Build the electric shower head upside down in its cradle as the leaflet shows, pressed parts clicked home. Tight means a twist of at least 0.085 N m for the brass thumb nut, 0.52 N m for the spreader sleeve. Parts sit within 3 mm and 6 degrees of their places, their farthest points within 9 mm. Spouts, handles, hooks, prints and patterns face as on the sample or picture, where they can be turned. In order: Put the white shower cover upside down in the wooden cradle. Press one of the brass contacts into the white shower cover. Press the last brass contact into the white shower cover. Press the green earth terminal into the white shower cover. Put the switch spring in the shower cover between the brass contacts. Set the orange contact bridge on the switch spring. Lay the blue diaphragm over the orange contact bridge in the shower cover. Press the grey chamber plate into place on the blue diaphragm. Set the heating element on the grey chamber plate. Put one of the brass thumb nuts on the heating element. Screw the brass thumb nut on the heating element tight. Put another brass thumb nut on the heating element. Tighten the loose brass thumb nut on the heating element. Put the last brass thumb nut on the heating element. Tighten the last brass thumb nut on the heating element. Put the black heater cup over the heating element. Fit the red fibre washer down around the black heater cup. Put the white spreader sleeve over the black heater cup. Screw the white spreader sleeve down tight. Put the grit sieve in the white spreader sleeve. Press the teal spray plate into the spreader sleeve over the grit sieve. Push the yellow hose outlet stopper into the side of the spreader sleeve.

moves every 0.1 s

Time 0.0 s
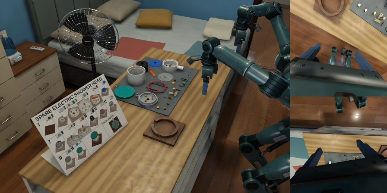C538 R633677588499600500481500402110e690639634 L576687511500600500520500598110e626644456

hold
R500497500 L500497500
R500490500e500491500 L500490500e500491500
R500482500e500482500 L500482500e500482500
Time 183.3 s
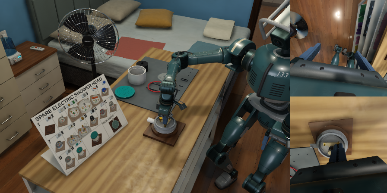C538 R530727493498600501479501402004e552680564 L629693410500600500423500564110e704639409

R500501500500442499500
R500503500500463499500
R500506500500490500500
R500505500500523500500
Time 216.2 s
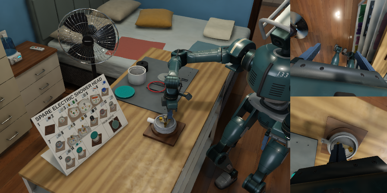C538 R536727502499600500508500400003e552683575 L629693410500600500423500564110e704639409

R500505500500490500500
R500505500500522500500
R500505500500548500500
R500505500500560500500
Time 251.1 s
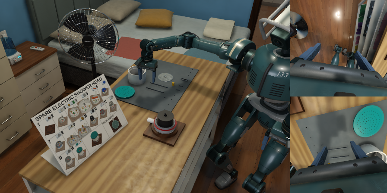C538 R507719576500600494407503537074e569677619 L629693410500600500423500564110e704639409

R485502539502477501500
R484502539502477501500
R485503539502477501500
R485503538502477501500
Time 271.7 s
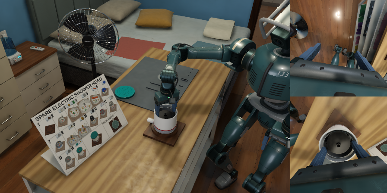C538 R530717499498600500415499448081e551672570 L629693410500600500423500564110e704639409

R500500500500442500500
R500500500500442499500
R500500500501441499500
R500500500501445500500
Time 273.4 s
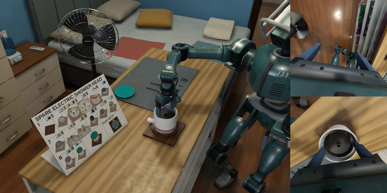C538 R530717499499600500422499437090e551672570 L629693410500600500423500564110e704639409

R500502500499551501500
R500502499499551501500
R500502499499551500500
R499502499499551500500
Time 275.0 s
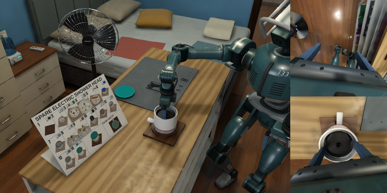C538 R530717499500600500526500597091e551673570 L629693410500600500423500564110e704638409

R500509500500509501500
hold
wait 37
R500505500499502501500
R500502500500500501500
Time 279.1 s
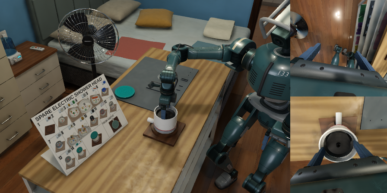C538 R530717499499600500529500596091e551673570 L629693410500600500423500564110e704638409

R500501500500498501500
R500500500500497501500
R500500500500497501500
Re500496501 Le500500501
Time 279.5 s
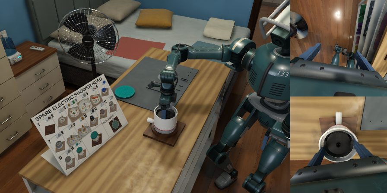C538 R530717499499600500526500597091e551673570 L629693410500600500423500564110e704638409

hold
R499500499500499501490
hold
R500500500
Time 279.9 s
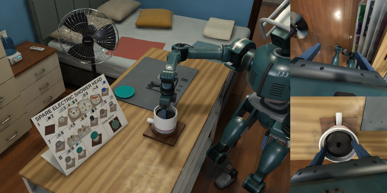C538 R530717499499600500525500597081e551672570 L629693410500600500423500564110e704638409

R500500500500500500500
R500499500
R500494500
R500487501
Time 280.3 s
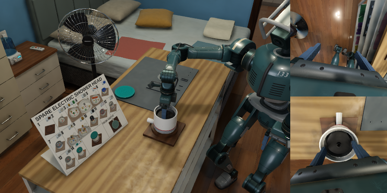C538 R530716499499600500525500597081e551672570 L629693410500600500423500564110e704638409

R500478505
R501473513500500500460
R502479528500500500460
R502488542500499500460
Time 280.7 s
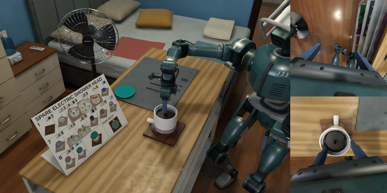C538 R531707505498600500525500597068e551668575 L629693410500600500423500564110e704638409

R503499552500499500460
R504506555500499500467
R504512555
R504514555
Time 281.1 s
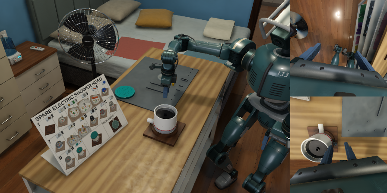C538 R532709528498600500524501597032e556670597 L629693410500600500423500564110e704638409

R504516555
R504516555500499499500
R503516554
R503516554
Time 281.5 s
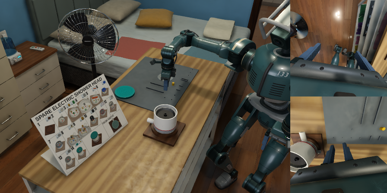C538 R533715551499600499523501597026e568673617 L629693410500600500423500564110e704638409

R504516555
R504516555501499500500
R504516555e537500531
R503516554e537500527
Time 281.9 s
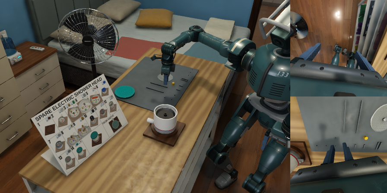C538 R535722574499600500522500598026e583673632 L629693410500600500423500564110e704639409

R503516554500499500500e536500523
R503516554e535498519
R504517555e534498516
R504517555e531498513
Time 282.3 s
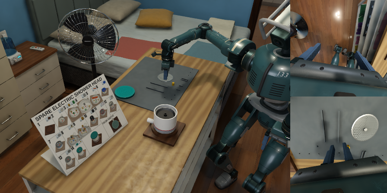C538 R536729594499600500521500598026e599672641 L629693410500600500423500564110e704639409

R503517552
R503517548501499500500
R503517540
R502515530
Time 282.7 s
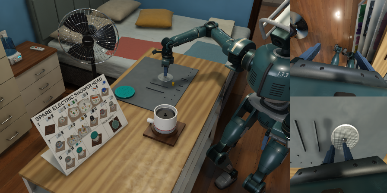C538 R538737618499600500520500598026e608671644 L629693410500600500423500564110e704639409

R501512518
R500509509500500500500
R500504502
R500502500
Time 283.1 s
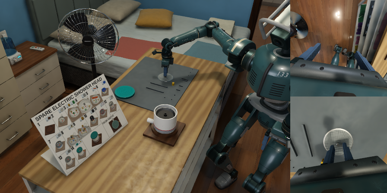C538 R538741623499600500520500598026e609671644 L629693410500600500423500564110e704639409

hold
R500500500
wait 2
R500505500
R500511499
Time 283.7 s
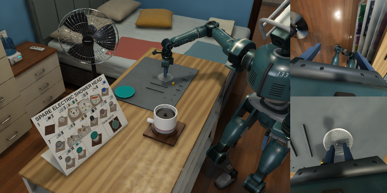C538 R538742623499600500520500598026e609671644 L629693410500600500423500564110e704639409

R501512499499500499500e499504500
R501510499
R500506500
hold
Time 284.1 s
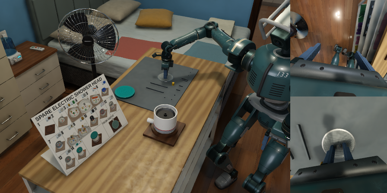C538 R538746622500600499520501598026e608672644 L629693410500600500423500564110e704639409

R500500500
R500500499500500500474
hold
R500500500
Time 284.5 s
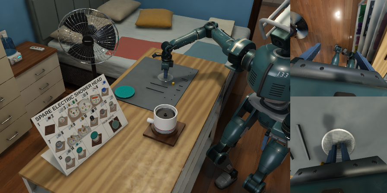C538 R538746622500600500520500598012e608672644 L629693410500600500423500564110e704639409

hold
hold
hold
R500494500
